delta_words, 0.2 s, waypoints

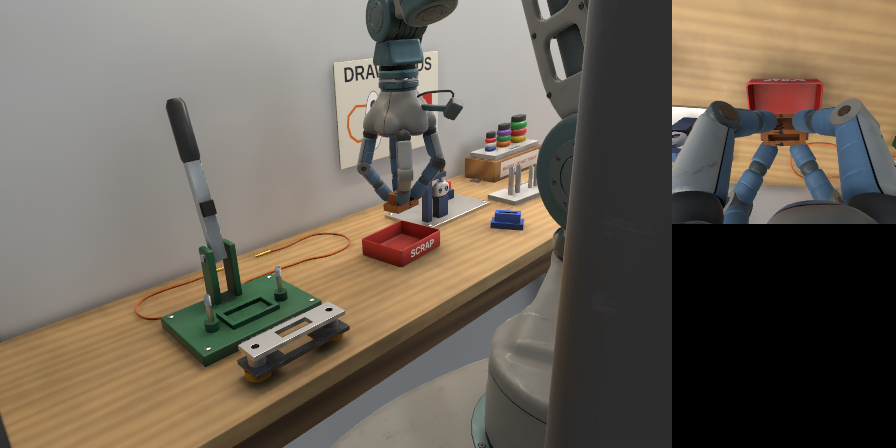R 88 241 776, 0 100 0, -100 0 0, 27, tips 0 -24 156, 25 0 155, 0 23 156, -23 0 156. Camera 1197, -2 35 94, 100 7 0

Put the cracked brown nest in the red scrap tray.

R down 22 tipaway 0 close 15t500510496i490498495m498486494r515498493
